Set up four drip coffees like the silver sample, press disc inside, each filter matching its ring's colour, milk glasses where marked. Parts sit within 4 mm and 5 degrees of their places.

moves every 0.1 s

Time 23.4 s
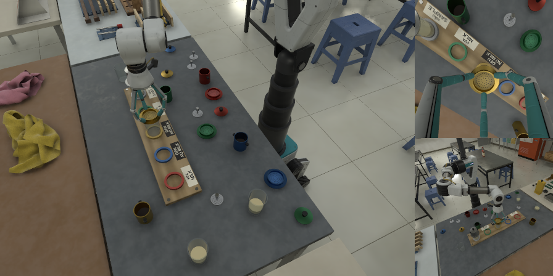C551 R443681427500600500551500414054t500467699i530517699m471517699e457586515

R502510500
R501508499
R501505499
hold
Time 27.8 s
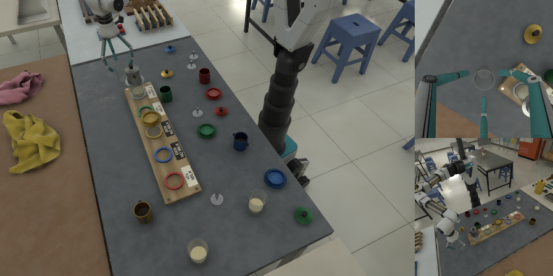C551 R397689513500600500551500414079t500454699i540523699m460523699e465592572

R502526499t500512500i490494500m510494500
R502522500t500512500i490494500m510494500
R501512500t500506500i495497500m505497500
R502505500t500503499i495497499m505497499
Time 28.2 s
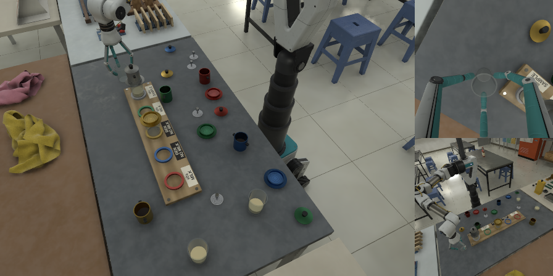C551 R397697513500600500551500414054t500468699i529517700m470517699e464594571

Rt500505498i491495497m510494497
Rt500508498i487493497m514493497
Rt500509498m513494497
hold
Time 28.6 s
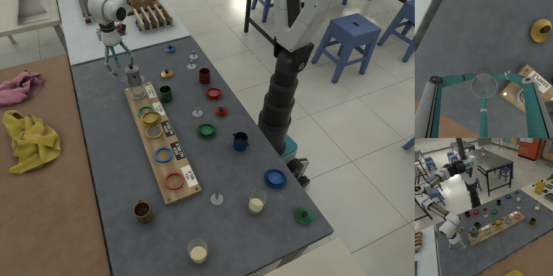C551 R397697513500600500551500414051t500468698i528515699m472516699e464594571

hold
R501488499
R501475496
R499458486500499501500
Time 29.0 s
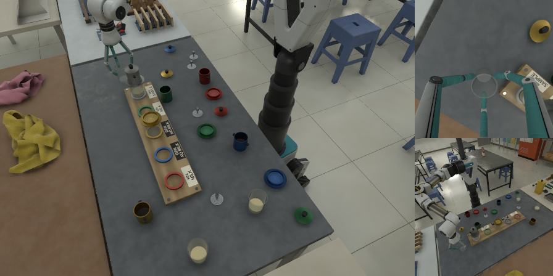C551 R397695513500600500551500414051t500469698i528516699m472516699e464594571

R498447475e495481487
R497444461500497500500e491479474
R496446450500497500500e488480464
R497453442501496500500e487482455
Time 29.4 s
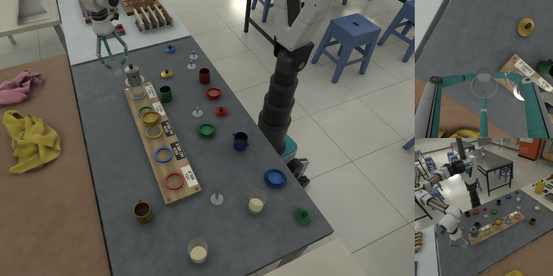C551 R396679503500600499553500415051t500469698i528516699m472516699e462587565

R499458437501496500500t500507499i487495497m512493497
R501463433500495500500
R504468431500495500500
R508473430500495500500e493492443
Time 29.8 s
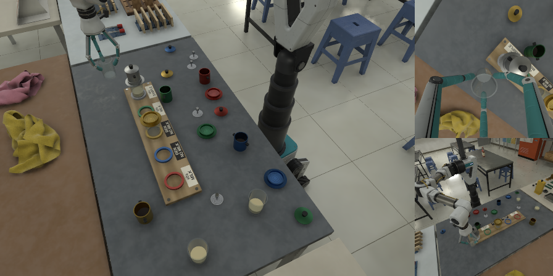C551 R395668485500600500556500417052t500468698i528516699m472516699e458583549

R512476429500495500500e496493443
R517479429500495500500e499493444
R521482430500494501500e501494446
R526486431500494501500e503496448
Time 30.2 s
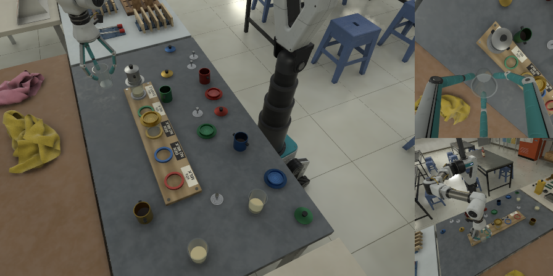C551 R398660462500600500561500421052t500468698i528516699m472516699e457580531

R530489432499494501500e504497450
R536493434499494500500e506499454
R540496437499494500500e507500457
R545500440500494500500e508502459
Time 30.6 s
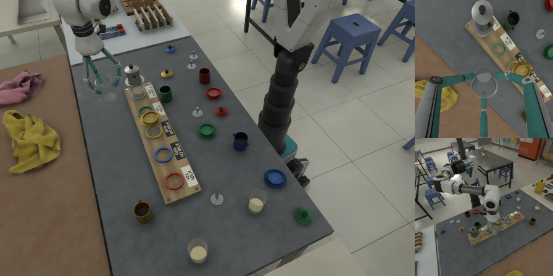C551 R408658437500600500567500426052t500468698i528516699m472516699e458578515

R549503443500495500500e509501462
R553507446500495500500
R556511450499495500500
R558515454499495500500m513495497
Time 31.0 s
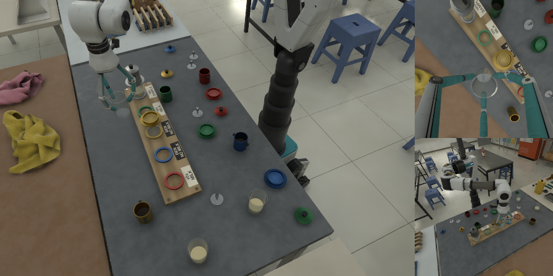C551 R424660419500600500571500430051t500468698i528516699m472516699e461579504

R558519458500495500500e509508471
R558526462500495500500e509510470
R557532465500495500500e509514472
R553541471500496500500e507521476
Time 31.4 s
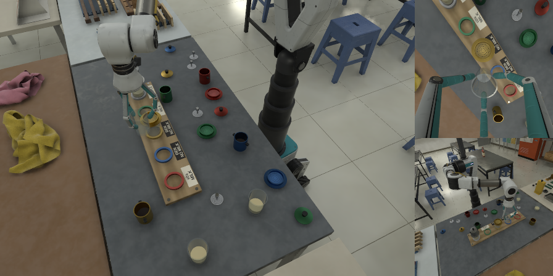C551 R440666407500600500574501433051t500469698i528516699m472516699e464581495

R547546476499497500500e507524478
R534548484e505527483
R522543490e504524486
R511531496500499500500
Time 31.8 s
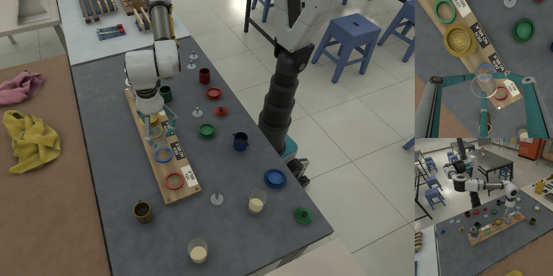C551 R453681400500600500576500436051t500469698i528516699m472516699e466589489

R505518499
R502508500
hold
hold
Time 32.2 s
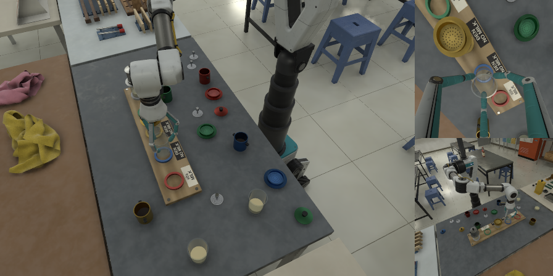C551 R455688399500600500577500436051t500469698i528516699m472516699e466591488

hold
hold
R501502501
R500506501
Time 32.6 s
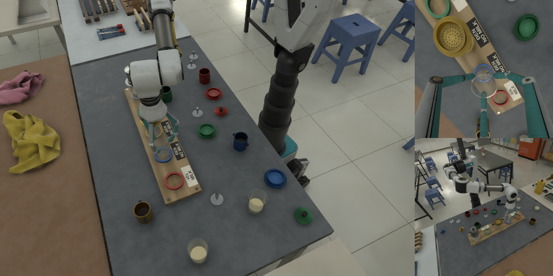C551 R455688399500600500577500436051t500469698i528516699m472516699e466592488

R500510501
R500512500
R501510500i486495497m512493497
R501507500
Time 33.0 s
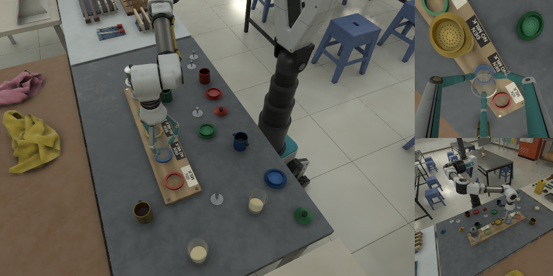C551 R454691399500600500577500436051t500469698i528516699m472516699e466594488

hold
hold
hold
hold
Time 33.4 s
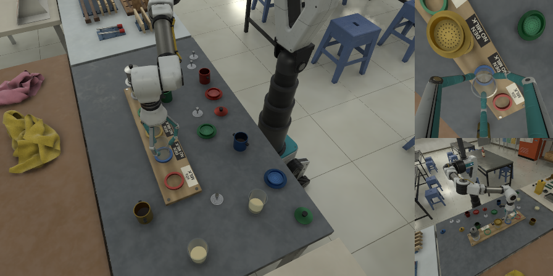C551 R454693399500600500577500436051t500469698i528517699m472516699e466595487

R502500500t500503500i493497499m507497499
Rt500500499i500500501m500500501
Rt500499500i501501500m499500500
R502499500t500499500i501501500m499501500
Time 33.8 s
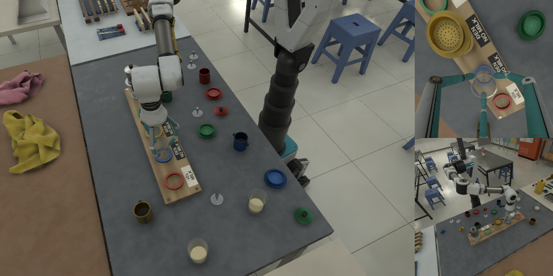C551 R454693399500600500577500436054t500467698i529517700m470516700e466595487

R501498500t500498500i502501499m499501499
R501495500t500497500i502501500m498501500
R501487500t500491500i507504500m493504500
R501477501t500488501i510506501m490506501
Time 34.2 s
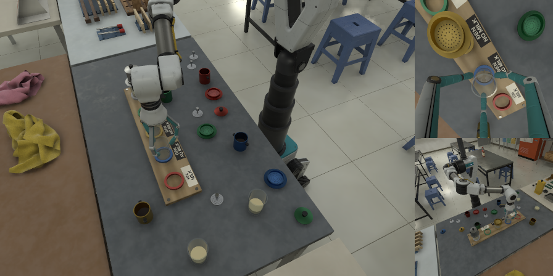C551 R454692399500600500577500436062t500463699i532519699m467518699e466594488

R498467506i509505500m492505500e497480507
R494462513
R486465529t500498500
R479473543
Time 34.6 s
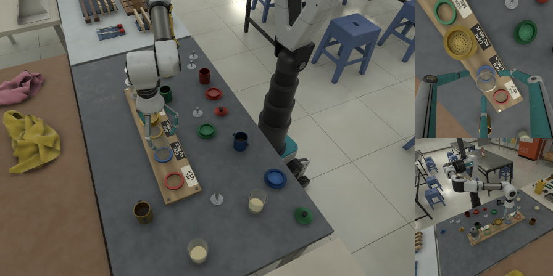C551 R453681403499600500577500436081t500453699i541524699m459523699e464587492

R473481555e482486553
R470485559e483490554
R470488561e486491556
R470489560e489493555
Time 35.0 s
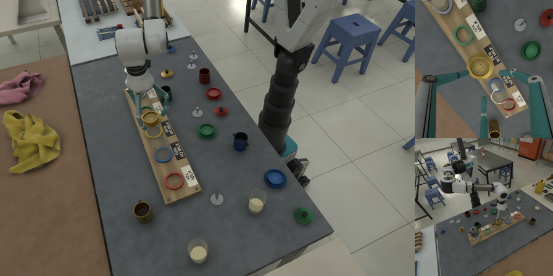C551 R443676421499600500577500436082t500453699i541524699m459523699e459583510

R470490559e492494553
R472490555e495495551
R477491546
R484493534
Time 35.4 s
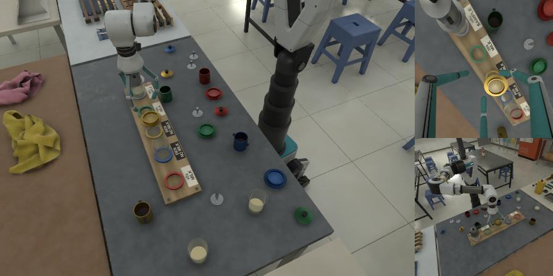C551 R434673440500600499577500436082t500453699i541524699m459523699e457581527

R491495520
hold
hold
hold
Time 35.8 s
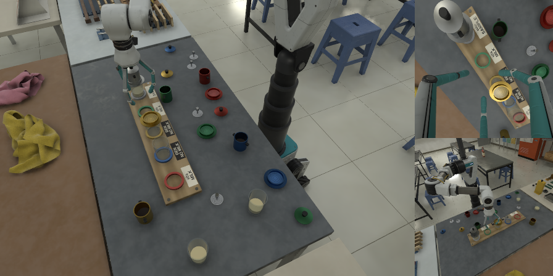C551 R431672445500600500577500436082t500453699i541524699m459523699e457581531

hold
B501503503
B503510513
B507520528
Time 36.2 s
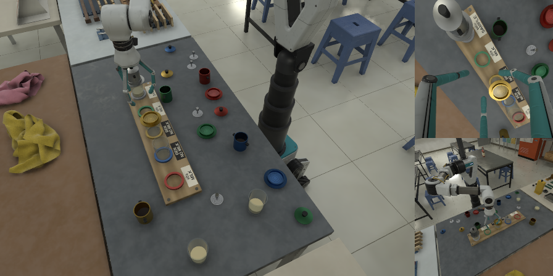C551 R432672442500600500578500437082t500453699i541524699m459523699e456581528

B510532543
B513542556
B515550566
B516554573
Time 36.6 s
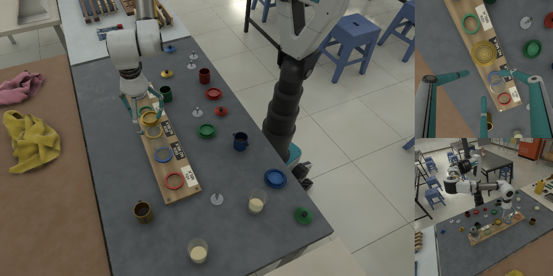C551 R442673410500600500585500447082t500453699i541524699m459523699e457581491

B517556577
B516555577
B516553574
B514549568
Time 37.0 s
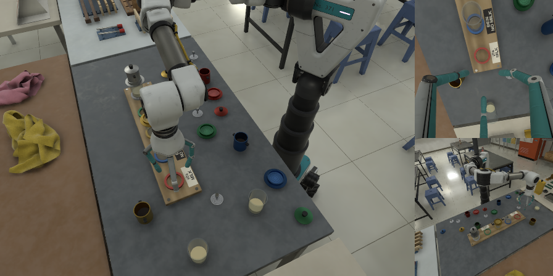C551 R471673357499600500594501467082t500453699i541524699m459523699e466581442

B513542559
B510534547
B508523533
B504512517
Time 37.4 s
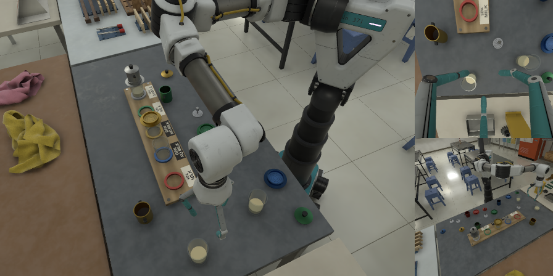C551 R500672323499600500599501483082t500453699i541524699m459523699e477581412

hold
hold
hold
hold
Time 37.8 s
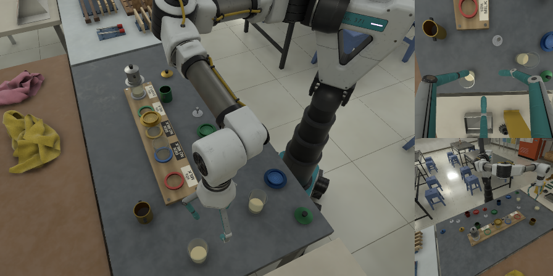C551 R500672323500600500599500484082t500453699i541524699m459523699e478581411

hold
hold
hold
hold
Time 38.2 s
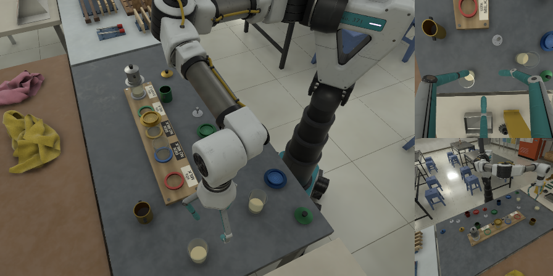C551 R501672322500600500599500484082t500453699i541524699m459523699e479581410

hold
hold
R498503498500503500500
R495509494500507500500
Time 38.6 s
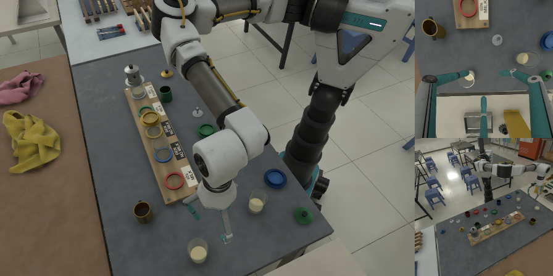C551 R500673322500600500599500484082t500453699i541524699m459523699e479581410

R489515489500512500500
R485519484500516500500
R481520482500520500500
R480520480500521500500
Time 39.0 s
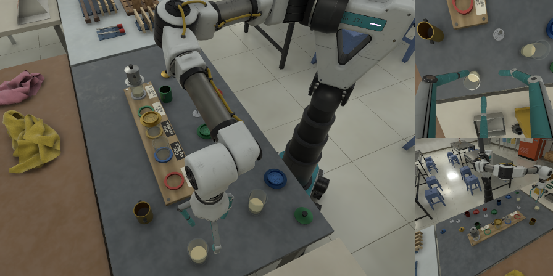C551 R496678318500600500595500468082t500453699i541524699m459523699e480585406

R480520480500521500500
R482519481499520501500
R486519486499516501500e509512487
R491517491499511501500
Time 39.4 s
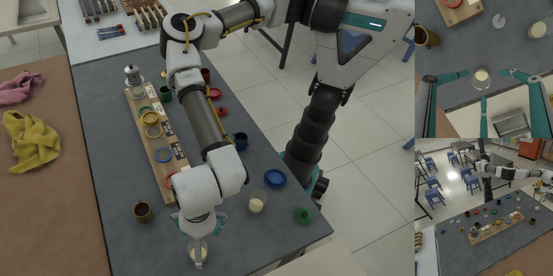C551 R489685311500600500585500448082t500453699i541524699m459523699e483590401

R496512496
R500506498500502500500
hold
hold
